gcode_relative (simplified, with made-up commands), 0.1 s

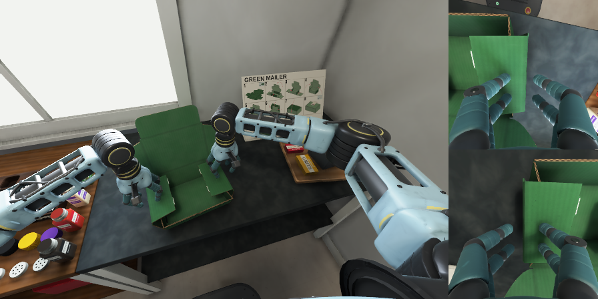R 497 -116 103, 0 3 -100, -18 98 3, 39, tips 19 -23 131, 19 32 133, -19 33 133, -19 -23 131. L 448 149 109, 0 -1 -100, -18 98 -1, 34, tips 18 23 131, 19 -28 134, -19 -27 133, -19 23 131. Base. Head -15 47. Camera 128 -18 611, 66 -18 -73, -26 -97 0

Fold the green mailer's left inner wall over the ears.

T1 G91 G1 X0.0 Y0.0 Z0.0 A0.0 B0.0 C0.0 S37.7
T1 M100 (index) 0.0 -2.1 -0.4
T1 M100 (middle) 0.0 -1.7 0.1
T2 G91 G1 X0.8 Y-6.1 Z9.6 A1.3 B0.5 C-0.6 S33.3
T2 M100 (index) 0.0 3.5 -2.4
T2 M100 (middle) 0.0 3.3 -2.3
